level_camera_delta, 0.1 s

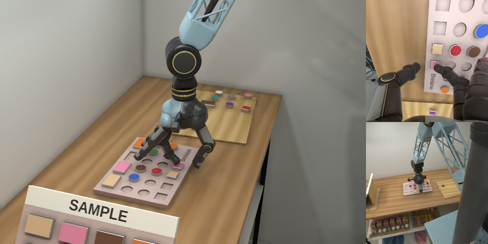R 26 648 1056, 6 100 -1, -96 6 29, 32, tips 0 -28 176, 30 121 160, 0 27 177, -30 124 158. Camera 694, 1 46 89, 100 -3 0

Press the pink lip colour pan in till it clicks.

R502492501500500501490t500504499i500494505m500494499r500493506
